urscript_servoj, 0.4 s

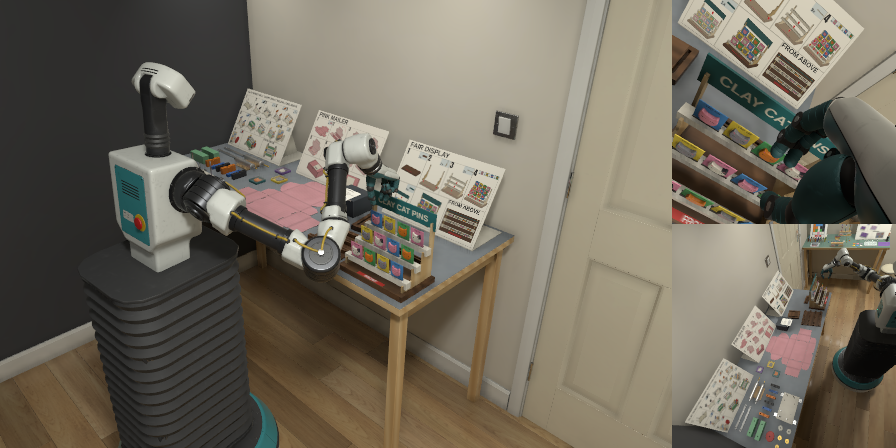R joints 35 64 121 63 -96 33, 470 -404 1091, 4 4 -100, 100 -7 3, 30, tips 15 25 124, 24 69 125, 7 69 125, -10 40 66, -21 39 59. Torso joints 295. Base. Camera -741 -1285 1798, 67 58 -47, 65 -76 0
servoj([0.6126, 1.1222, 2.1180, 1.1038, -1.6773, 0.5697])
rq_move(176)
set_thumb([0.015, 0.025, 0.124])
set_index([0.024, 0.069, 0.125])
set_middle([0.007, 0.069, 0.125])
set_ring([-0.010, 0.040, 0.066])
set_little([-0.021, 0.039, 0.059])
set_torso([0.295])
set_base([0.000, 0.000, 0.0000])

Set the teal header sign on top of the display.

servoj([0.5839, 1.1683, 2.1296, 1.1396, -1.6322, 0.5951])
set_base([0.000, 0.000, -0.0004])
